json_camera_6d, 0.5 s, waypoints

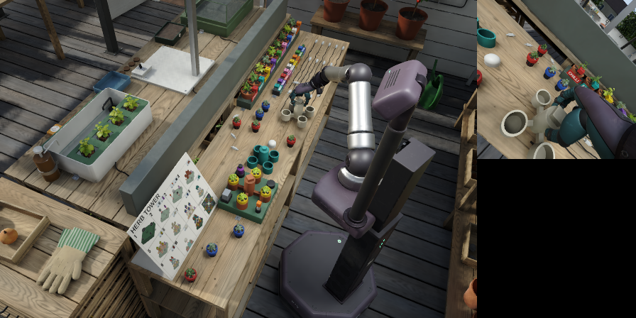R 323 -295 2054, -3 66 75, -97 -20 14, 40, tips 15 17 124, 24 72 126, 6 71 125, -10 40 62, -21 40 57. Base. Camera 1461, 3 -66 -75
{"arm": {"position": [0.323, -0.295, 2.054], "rotation": [-0.244, 0.727, -0.641, -0.969, -0.203, 0.139], "gripper": 0.040, "thumb": [0.015, 0.017, 0.124], "index": [0.024, 0.072, 0.126], "middle": [0.006, 0.071, 0.125], "ring": [-0.010, 0.040, 0.062], "little": [-0.021, 0.040, 0.057]}, "base": [0.000, 0.000, 0.000]}

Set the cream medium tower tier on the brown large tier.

{"arm": {"position": [0.275, -0.271, 1.932], "rotation": [-0.223, 0.730, -0.646, -0.975, -0.185, 0.127], "gripper": 0.026, "thumb": [0.018, 0.046, 0.117], "index": [0.022, 0.057, 0.122], "middle": [0.005, 0.057, 0.121], "ring": [-0.010, 0.041, 0.058], "little": [-0.021, 0.041, 0.053]}, "base": [0.000, 0.000, 0.000]}
